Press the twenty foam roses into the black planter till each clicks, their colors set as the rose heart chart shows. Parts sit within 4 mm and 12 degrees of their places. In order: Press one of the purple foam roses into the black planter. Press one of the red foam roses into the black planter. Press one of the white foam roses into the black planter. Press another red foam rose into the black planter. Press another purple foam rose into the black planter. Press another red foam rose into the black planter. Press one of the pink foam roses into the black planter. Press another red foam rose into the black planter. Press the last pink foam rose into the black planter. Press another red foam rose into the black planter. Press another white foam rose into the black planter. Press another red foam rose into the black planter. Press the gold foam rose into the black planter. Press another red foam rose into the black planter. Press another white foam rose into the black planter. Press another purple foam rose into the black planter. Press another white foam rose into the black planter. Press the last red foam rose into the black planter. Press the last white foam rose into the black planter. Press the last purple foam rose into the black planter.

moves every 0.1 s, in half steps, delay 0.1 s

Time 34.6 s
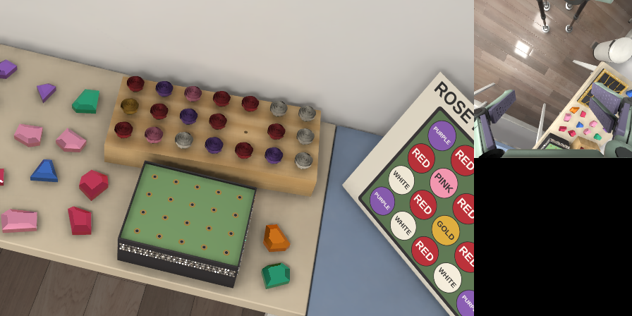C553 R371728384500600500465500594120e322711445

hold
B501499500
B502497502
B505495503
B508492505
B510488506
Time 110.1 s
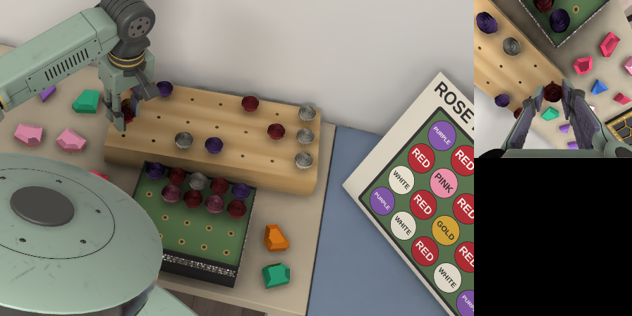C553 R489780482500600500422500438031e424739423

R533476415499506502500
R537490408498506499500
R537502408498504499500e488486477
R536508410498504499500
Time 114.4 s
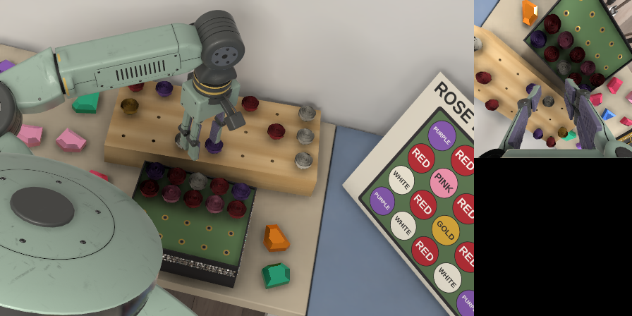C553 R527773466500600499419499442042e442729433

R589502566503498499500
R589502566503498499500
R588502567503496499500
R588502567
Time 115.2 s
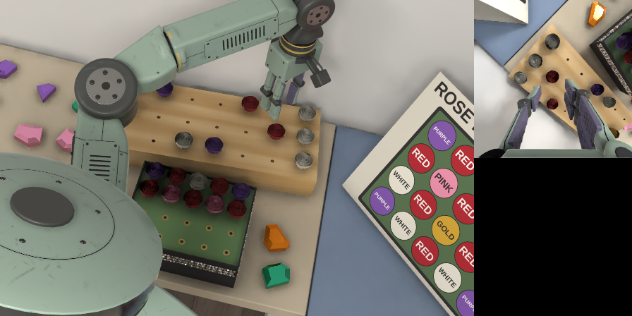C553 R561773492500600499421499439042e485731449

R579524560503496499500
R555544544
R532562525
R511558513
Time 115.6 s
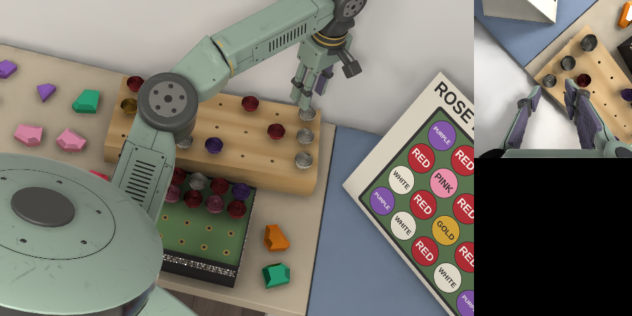C553 R578779504500600499422499437042e508736449

R504538505
R499518502
hold
R500502500
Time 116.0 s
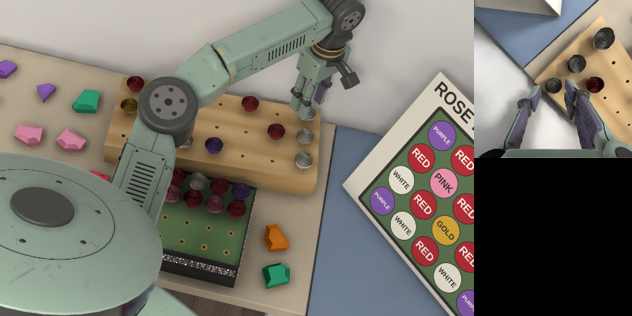C553 R579786505500600500422500437042e508740450

R500500500500498500500
R500500500
hold
hold
R501516498
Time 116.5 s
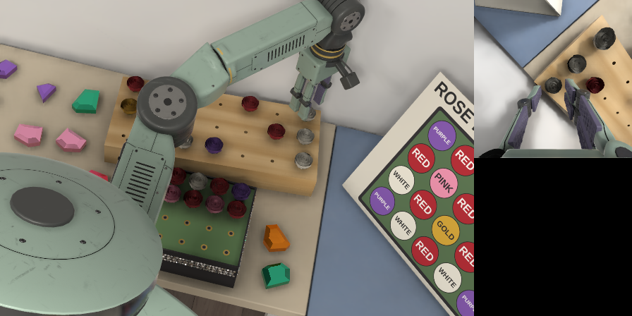C553 R578786505500600500423500437042e508740450

R502530497
R501534498
R501524498500500500481
R501516498
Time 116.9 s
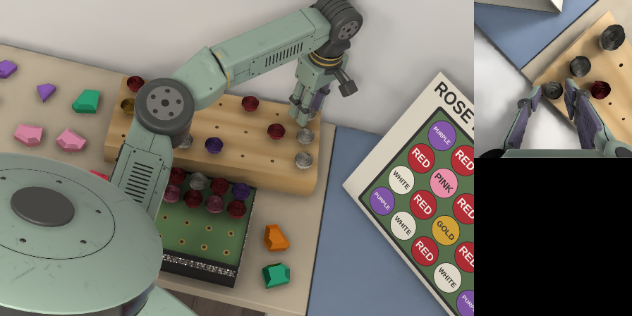C553 R579791504500600500423500437042e506742451

R500508500
hold
hold
hold
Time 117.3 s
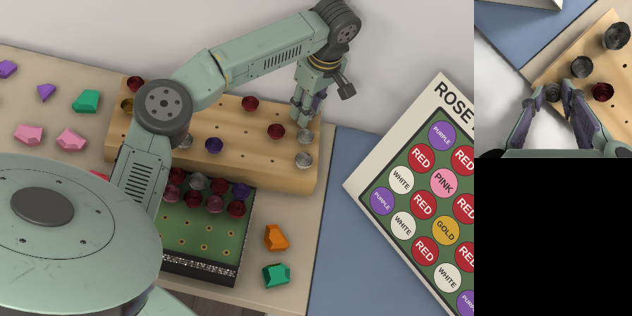C553 R579793504500600500423500437032e506743452

hold
R500496500
R500488500
R501464498
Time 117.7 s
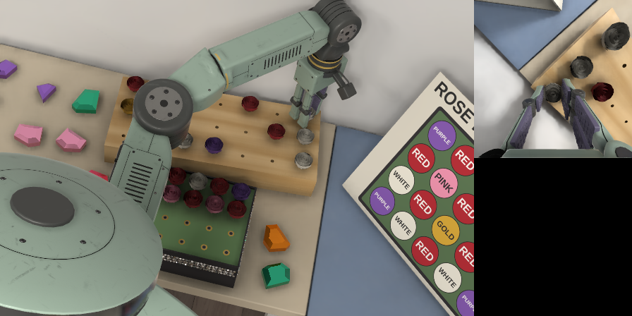C553 R579792504500600500423500437031e506743452

R501440498
R497422494502502501500
R490422485
R479432460500502500500
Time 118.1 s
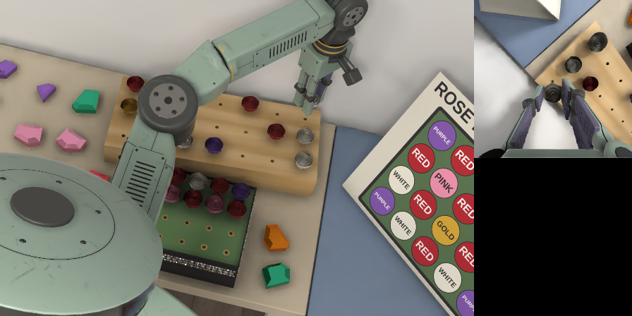C553 R578780503500600500422500437031e508738450

R465448433498502499500
R456474417500504500500
R451490409e405470493
R450500404497502501500
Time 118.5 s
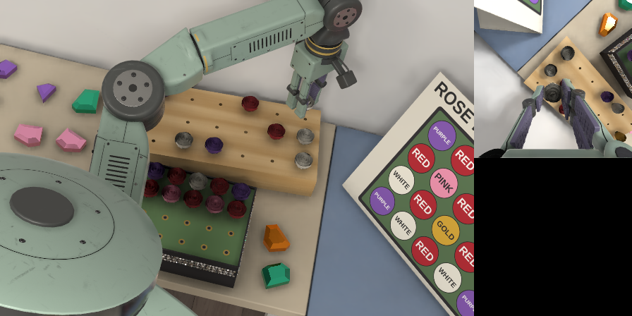C553 R572771492501600502421501439031e495731449

R448500403496502500500
R448502403
R450502404496504502500
R451500402e437512493
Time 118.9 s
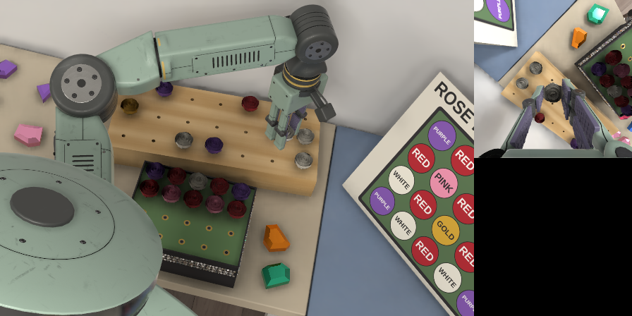C553 R562771472501600501420501440031e476726446

R451500402497504501500e440520495
R450502404
R449502405497502501500
R448502403497502501500
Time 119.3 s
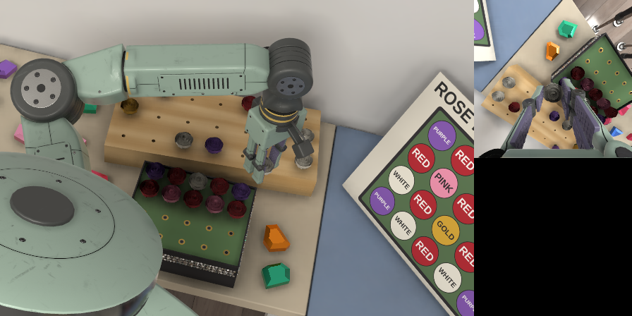C553 R551771450500600501419501442031e463727444

R454506408497502501500
R463522425497502501500
R475538448497502501500
R486542473497502501500
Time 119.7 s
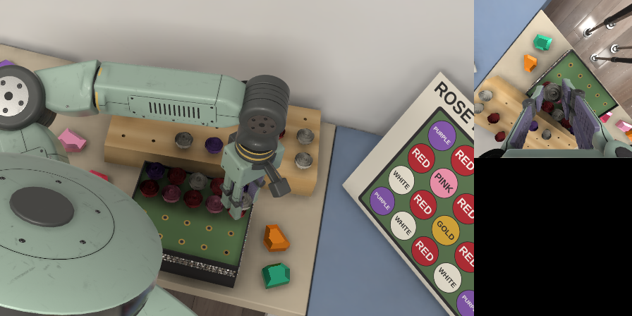C553 R542774433500600501418501443031e453727439

R494534490497502501500
R499518497
hold
hold
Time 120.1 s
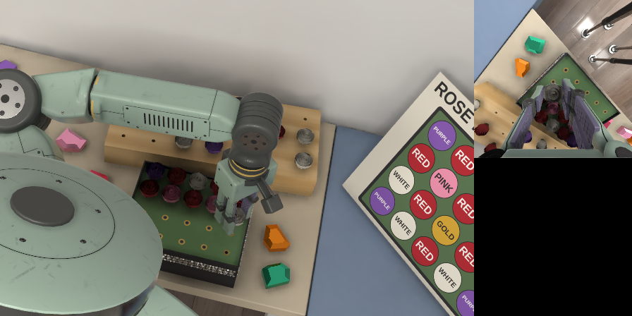C553 R541780431500600500417500444031e452730440

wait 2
R500504500
R500510500
R500520500
R498526499
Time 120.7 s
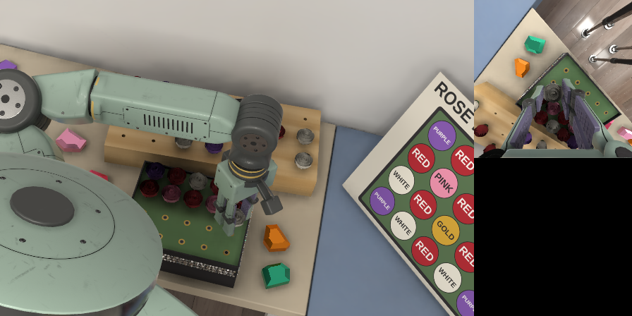C553 R541780431500600500417500444031e452730440

R500530500
R502532501
R502530501
R500524500
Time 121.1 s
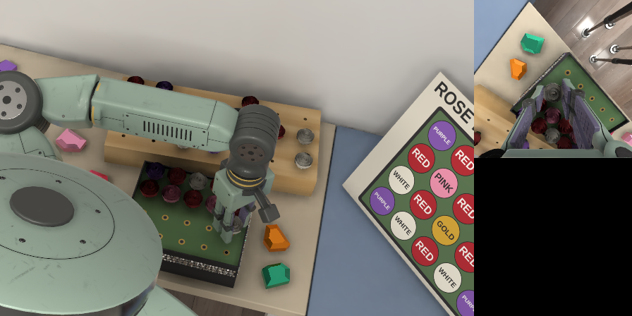C553 R541786431500600500417500444031e451733441

R502514501
hold
hold
R502504501501500498515
R502502501501500498511
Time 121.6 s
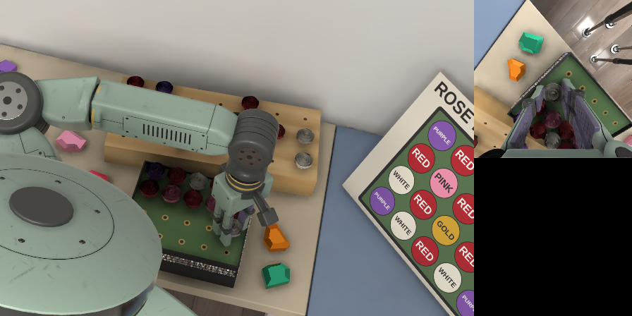C553 R541789431500600500417500444031e451734441

hold
R500500500
hold
R500494500
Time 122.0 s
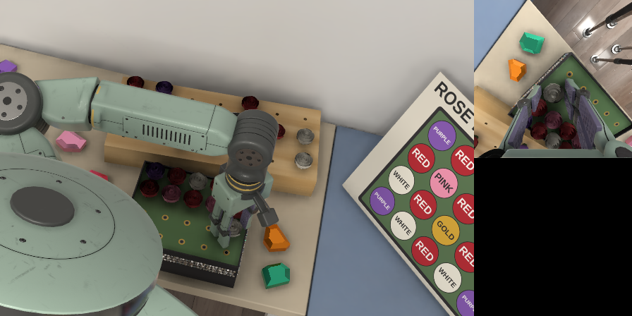C553 R541789431500600500417500444042e451734441

R500476500
R501454503
R505438512499498502500
R509436528
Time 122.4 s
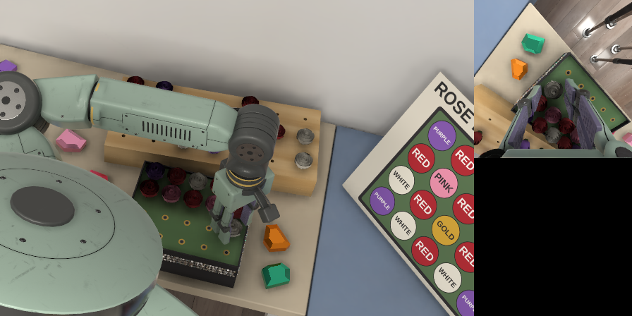C553 R541785431501600500417501444042e451733441

R521452559500498500500
R531474585500496500500
R538492601
R538498605502496501500
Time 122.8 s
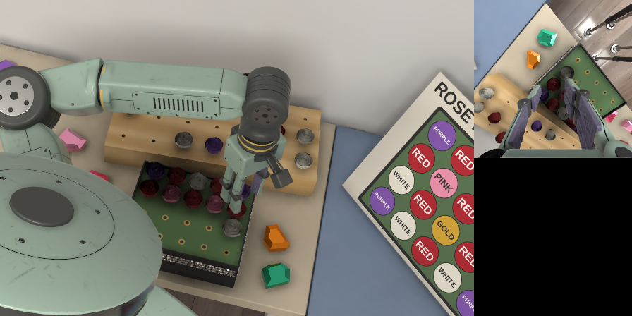C553 R545774442500600499418500442042e456730442

R539500608
R539502608503496499500
R540502606503496499500
R538504605503496499500
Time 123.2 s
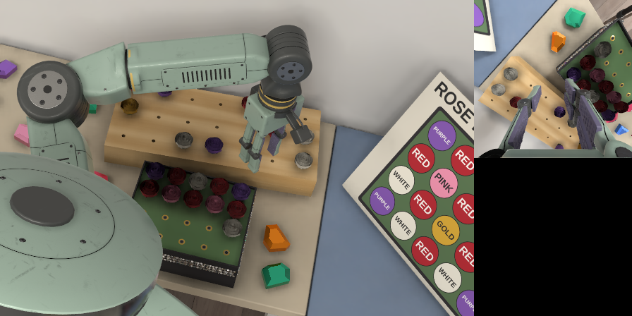C553 R553774464500600499420499441042e466731446

R539508608503496499500
R536518602503496499500
R527540573
R516558544503498499500
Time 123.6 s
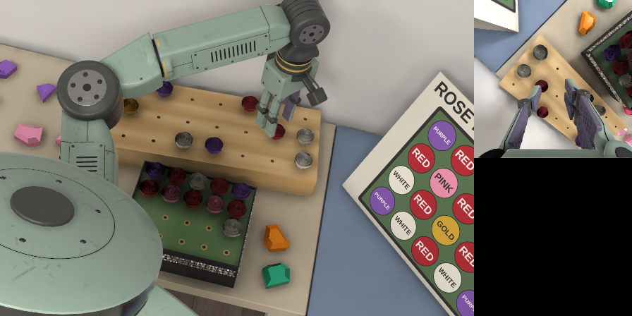C553 R560775485500600499421499438042e480734450

R507556520503498499500
R502540508
R502518501
hold
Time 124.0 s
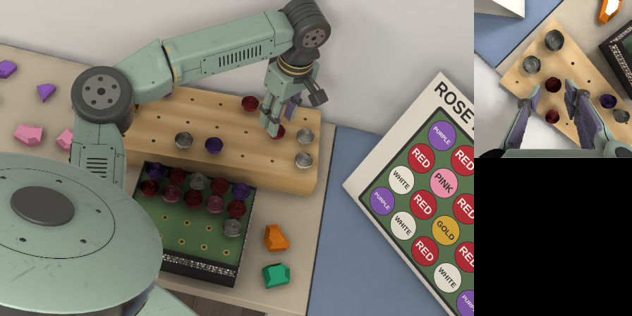C553 R563785491500600500422500437042e483739452

hold
R500500500
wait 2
R500516500
R499530497
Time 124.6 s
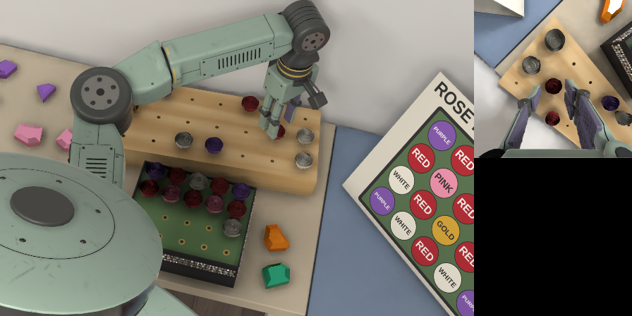C553 R563786491500600500422500437042e482740452

R499534497
R501526498500500500481
R500516500
R500508500
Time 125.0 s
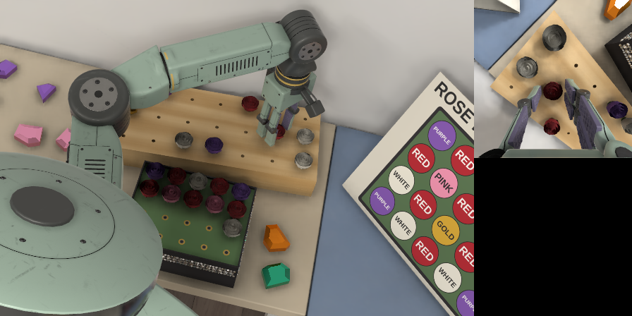C553 R563792491500600500422500437042e481742453

hold
hold
hold
hold
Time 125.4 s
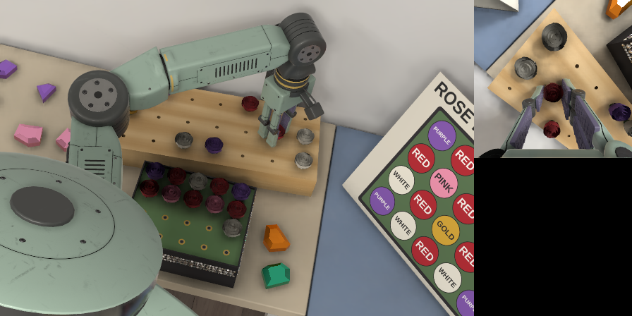C553 R563793491500600500422500437032e481743453

R500496500
R500488500
R500466500
R501442498
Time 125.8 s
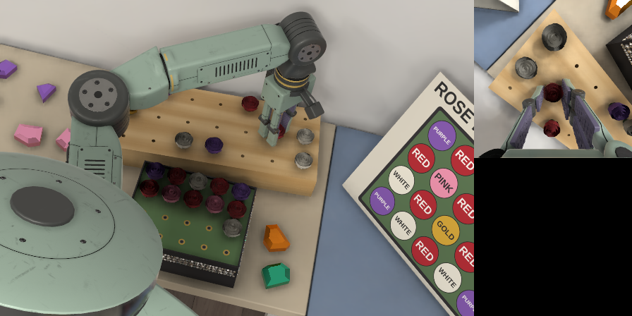C553 R563792491500600500422500437031e481742453

R496424491
R489418480500502500500
R473432452
R458452425499504502500e441464477
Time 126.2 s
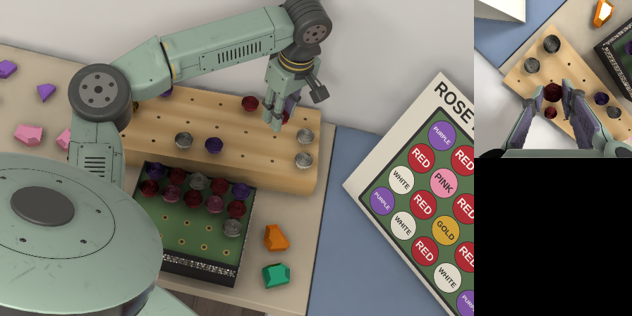C553 R562778489500600500422500438031e482736451

R448474410499504502500
R444490401497504501500
R444500398497504501500
R444502398
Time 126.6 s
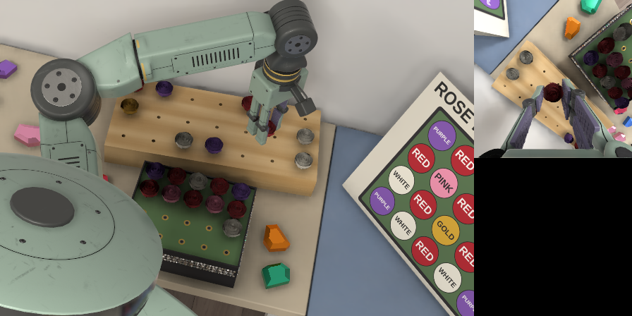C553 R552771472500600501420501440031e468730446

R444500401497504501500
R444502401
R444504398497504501500
R446508402
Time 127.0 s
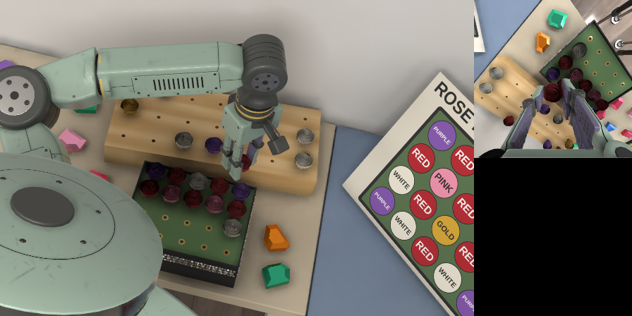C553 R541771451500600502419501442031e453729440

R457522419497502501500
R467538441497502501500
R484542468
R495532488497502501500
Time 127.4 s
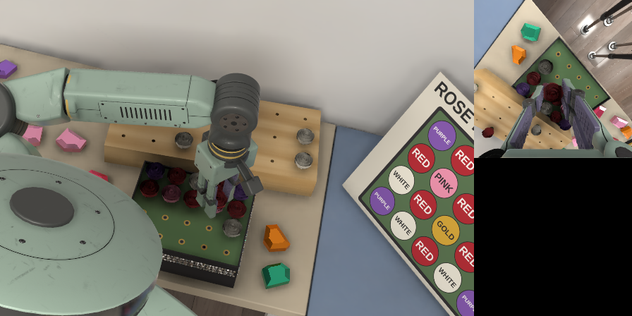C553 R532775434500600501418501443031e443731435

R501518498
hold
hold
hold
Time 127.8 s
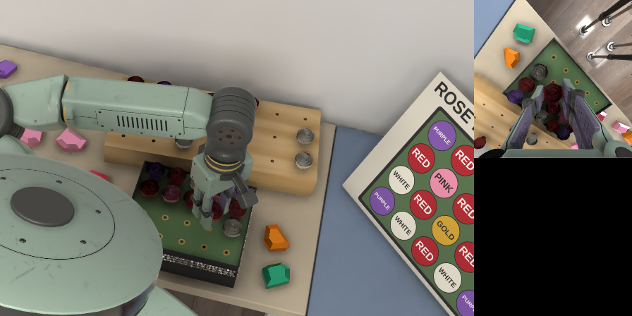C553 R531780433500600500417500444031e442733435

hold
R497504501
R497510501
R497520501e497502498
R500526500
R500530500
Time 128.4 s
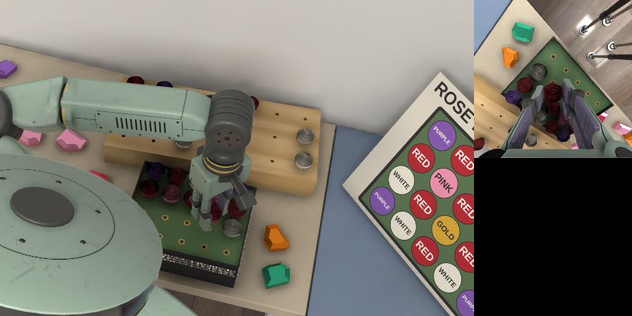C553 R531781433500600500417500444031e441733435

R500532500
R500530500
R500522500
R500512500
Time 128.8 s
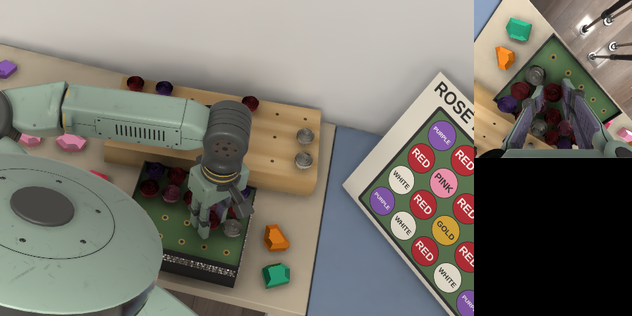C553 R531788433500600500417500444031e441736436

hold
hold
R500504500500500500515
R500504500500500500511
R500502500
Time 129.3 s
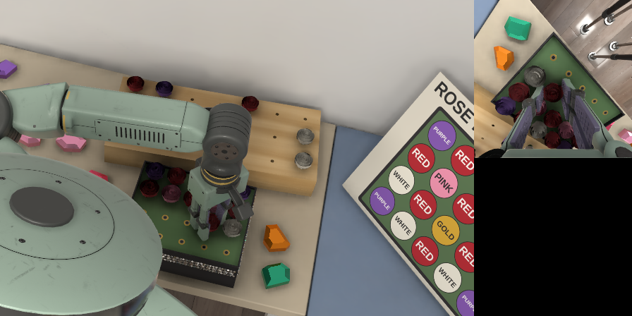C553 R531789433500600500417500444032e441736436

hold
hold
R500494500
R500476500
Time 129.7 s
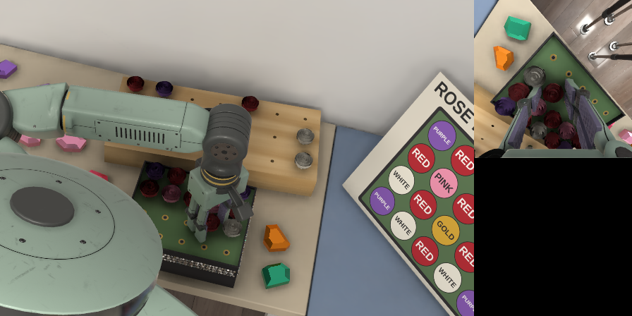C553 R531789433500600500417500444042e441736436

R499454502
R493438512
R486432524500498500500
R467448553
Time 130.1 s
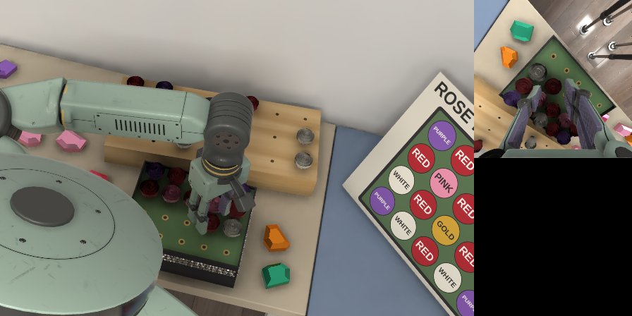C553 R530781434500600500417500444042e441733435

R452470579500496500500
R440490595
R437498600500496500500
R437502600e474502478
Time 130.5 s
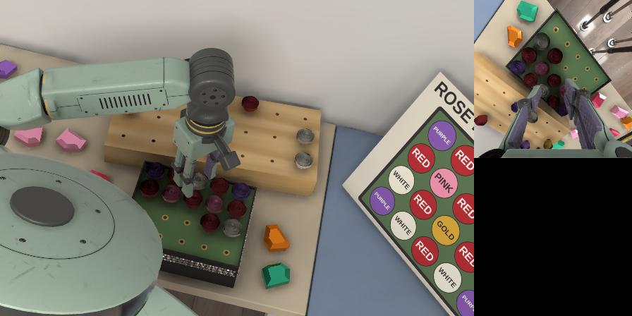C553 R522773448501600500418500442042e435735432

R439502601502496501500e481478473
R439500601e488486484
R437500600502496501500
R435502603
